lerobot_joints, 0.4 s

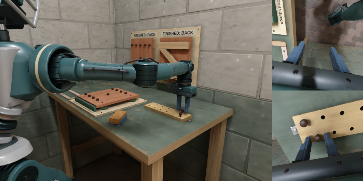R joints 74 82 -75 63 -92 89 -169, 390 -646 40, -1 0 -100, 50 87 0, 32. L joints 91 37 -79 132 -82 99 -32, 303 104 115, 1 0 -100, -80 61 0, 61. Torso joints 314. Base. Camera -481 -709 361, 91 32 -26, 33 -94 -1
{"right_j1.pos": 74.4, "right_j2.pos": 81.6, "right_j3.pos": -74.9, "right_j4.pos": 63.4, "right_j5.pos": -91.8, "right_j6.pos": 89.0, "right_j7.pos": -168.6, "right_grip.pos": 29, "left_j1.pos": 90.9, "left_j2.pos": 36.9, "left_j3.pos": -78.7, "left_j4.pos": 131.6, "left_j5.pos": -82.0, "left_j6.pos": 98.7, "left_j7.pos": -32.0, "left_grip.pos": 55, "t1.pos": 313.8, "forward.pos": 0.0, "left.pos": 0.0, "turn_left.pos": 0.0}

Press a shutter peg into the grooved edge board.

{"right_j1.pos": 74.4, "right_j2.pos": 81.6, "right_j3.pos": -74.8, "right_j4.pos": 63.4, "right_j5.pos": -91.9, "right_j6.pos": 89.1, "right_j7.pos": -168.6, "right_grip.pos": 0, "left_j1.pos": 90.9, "left_j2.pos": 36.9, "left_j3.pos": -78.6, "left_j4.pos": 131.6, "left_j5.pos": -82.0, "left_j6.pos": 98.7, "left_j7.pos": -32.0, "left_grip.pos": 55, "t1.pos": 313.8, "forward.pos": 0.0, "left.pos": 0.0, "turn_left.pos": 0.0}
